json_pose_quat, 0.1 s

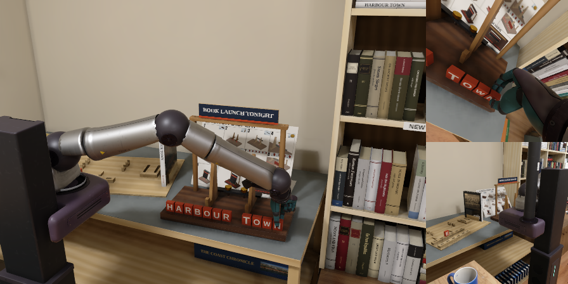R 396 -575 68, 4 0 -100, 100 4 4, 23, tips 14 27 124, 24 65 126, 7 65 126, -10 43 56, -22 41 51. Base. Camera -788 -826 802, 86 35 -36, 38 -93 -1
{"arm": {"position": [0.396, -0.575, 0.068], "rotation": [0.015, 0.693, 0.720, 0.012], "gripper": 0.023, "thumb": [0.014, 0.027, 0.124], "index": [0.024, 0.065, 0.126], "middle": [0.007, 0.065, 0.126], "ring": [-0.010, 0.043, 0.056], "little": [-0.022, 0.041, 0.051]}, "base": [0.000, 0.000, 0.000]}

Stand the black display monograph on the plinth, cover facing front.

{"arm": {"position": [0.397, -0.574, 0.086], "gripper": 0.039, "thumb": [0.015, 0.020, 0.124], "index": [0.024, 0.073, 0.126], "middle": [0.006, 0.075, 0.126], "ring": [-0.010, 0.041, 0.062], "little": [-0.022, 0.039, 0.056]}}
